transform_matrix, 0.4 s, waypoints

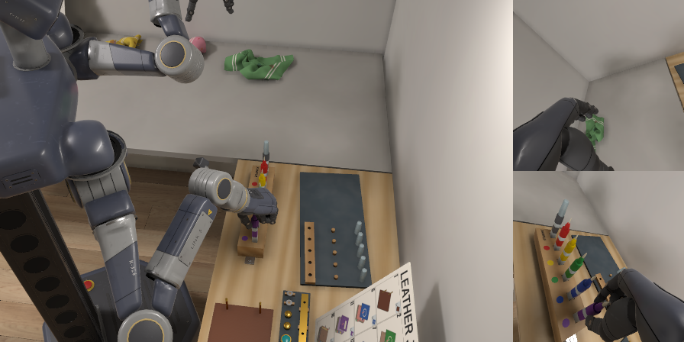R 392 -242 115, 1 0 -100, 99 16 1, 10, tips 17 29 125, 16 63 125, 7 44 70, -10 42 61, -22 41 56. L 478 262 382, 0 0 -100, -100 0 0, 96, tips 15 12 123, 21 -106 124, 4 -106 125, -13 -107 122, -28 -104 102. Base. Camera 97 -908 1041, 28 63 -72, 91 -40 0
right matrix: -0.157 0.988 0.008 0.392 0.988 0.157 -0.003 -0.242 -0.004 0.007 -1.000 0.115; gripper: 0.010; thumb: 0.017 0.029 0.125; index: 0.016 0.063 0.125; middle: 0.007 0.044 0.070; ring: -0.010 0.042 0.061; little: -0.022 0.041 0.056
left matrix: -0.001 -1.000 0.000 0.478 -1.000 0.001 0.001 0.262 -0.001 0.000 -1.000 0.382; gripper: 0.096; thumb: 0.015 0.012 0.123; index: 0.021 -0.106 0.124; middle: 0.004 -0.106 0.125; ring: -0.013 -0.107 0.122; little: -0.028 -0.104 0.102
base: 0.000 0.000 0.000

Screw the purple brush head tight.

right matrix: -0.157 0.988 0.008 0.392 0.988 0.157 -0.003 -0.242 -0.004 0.008 -1.000 0.115; gripper: 0.003; thumb: 0.002 0.035 0.124; index: 0.029 0.058 0.125; little: -0.021 0.041 0.054
left matrix: -0.001 -1.000 -0.002 0.477 -1.000 0.001 0.001 0.263 -0.001 0.002 -1.000 0.381
